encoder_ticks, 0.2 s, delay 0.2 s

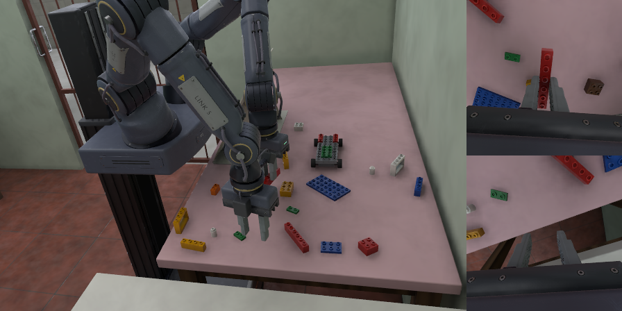R joints 32 38 3 110 -44 28 -66, 382 -380 836, 0 0 -100, 96 -27 0, 38. L joints -33 73 17 86 -46 46 -30, 378 -153 837, 0 0 -100, -94 33 0, 14. Torso joints 574. Base. Camera 569 -1010 1417, -27 82 -50, 96 24 -14
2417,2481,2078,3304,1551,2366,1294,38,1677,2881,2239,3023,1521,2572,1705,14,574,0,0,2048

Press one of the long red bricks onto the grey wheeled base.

2415,2481,2078,3305,1550,2366,1296,38,1678,2880,2239,3024,1521,2571,1706,0,574,1,5,2139
